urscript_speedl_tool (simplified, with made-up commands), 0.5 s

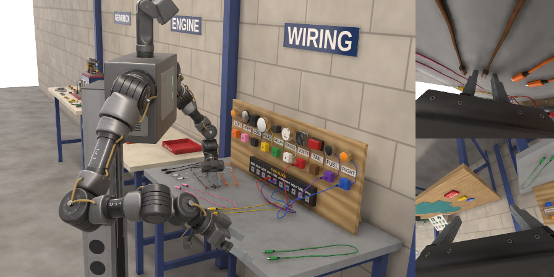R 116 632 1152, 82 57 11, -14 0 99, 110. L 60 847 2165, 16 77 -62, 96 1 26, 30. Base. Camera 865, 1 27 96, 100 -3 0

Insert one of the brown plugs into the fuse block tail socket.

right: speedl(in_tool([0.000, 0.000, 0.000, 0.00, 0.00, 0.00]), a=5)
right: rq_move(0)
left: speedl(in_tool([0.001, 0.000, 0.000, 0.00, 0.00, 0.00]), a=5)
left: rq_move(255)
set_base([0.000, 0.000, 0.000])
